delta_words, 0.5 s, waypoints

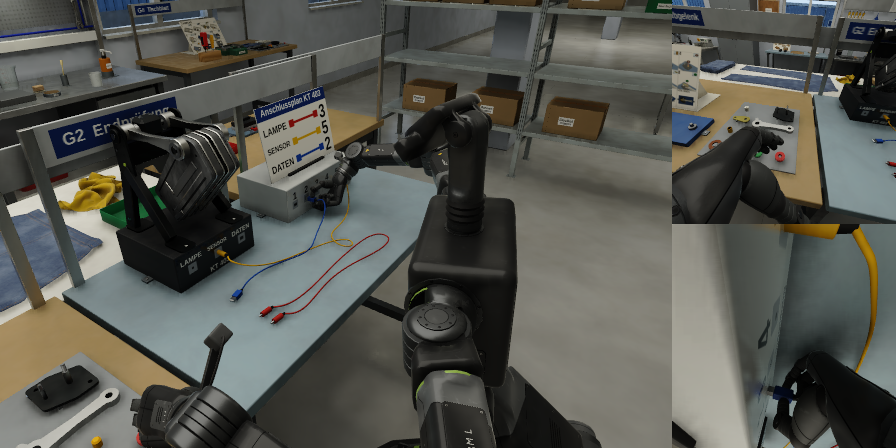R -89 703 1374, -88 11 -47, 15 99 -4, 3, tips 16 34 106, 18 58 109, 7 45 63, -10 43 56, -22 42 51. L -225 585 475, 9 76 64, 99 0 -14, 96, tips 15 12 123, 21 -106 124, 4 -106 125, -13 -107 122, -28 -104 102. Base. Camera 757, 0 50 87, 100 0 0

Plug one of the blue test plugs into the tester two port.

R left 3 away 3 tipaway 0 close 3t501506498i502492496m500500500r500499500l500500500 L right 0t500500500i500500500m500500500 B500500500
